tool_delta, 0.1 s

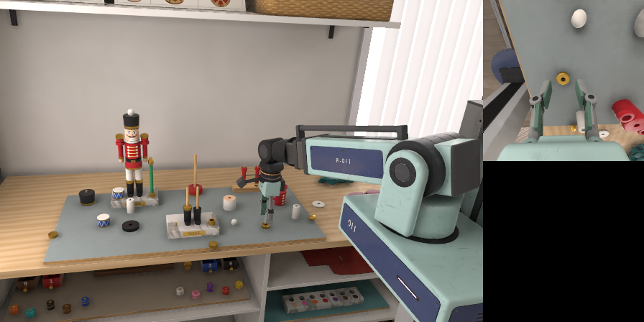R 119 646 1103, -1 100 0, -22 0 97, 43. Base. Camera 705, 2 38 92, 100 -6 0

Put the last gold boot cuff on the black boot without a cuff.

R500500504
